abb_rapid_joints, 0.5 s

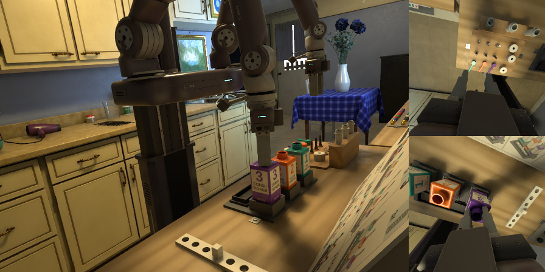R joints -12 39 25 107 -1 10 -20, 391 -120 138, 0 0 -100, 54 -84 0, 26. L joints 41 18 31 108 1 23 -41, 312 405 228, 1 -1 -100, 2 -100 1, 40. Torso joints 877. Base. Camera 715 -634 347, -69 69 -23, 72 68 -11
T_ROB_R: MoveAbsJ [-11.8,39.0,24.6,106.7,-1.2,9.7,-20.0], vmax, fine, tool0;
T_ROB_R: g_MoveTo 26.1;
T_ROB_L: MoveAbsJ [40.9,18.4,30.9,108.0,1.2,22.6,-41.0], vmax, fine, tool0;
T_ROB_L: g_MoveTo 40.0;
Set_torso [876.8];
Set_base [0.0,0.0,0.0];

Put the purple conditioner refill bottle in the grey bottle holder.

T_ROB_R: MoveAbsJ [-11.8,41.0,25.2,105.4,-1.2,8.5,-20.0], vmax, fine, tool0;
T_ROB_R: g_MoveTo 20.1;
